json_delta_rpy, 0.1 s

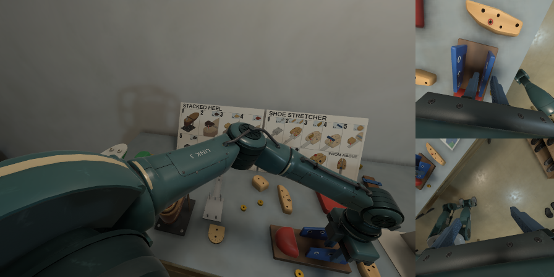R 268 -398 400, 0 0 -100, 0 -100 0, 110. L 475 -60 75, 0 0 -100, -84 -54 0, 27. Base. Head 43 34. Camera 94 60 588, 60 56 -56, 68 -73 0

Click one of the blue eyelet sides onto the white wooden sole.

{"left": {"position": {"x": 0.1, "y": 0.2, "z": -7.1}, "rotation": {"roll": 0.0, "pitch": 0.1, "yaw": -0.2}}}
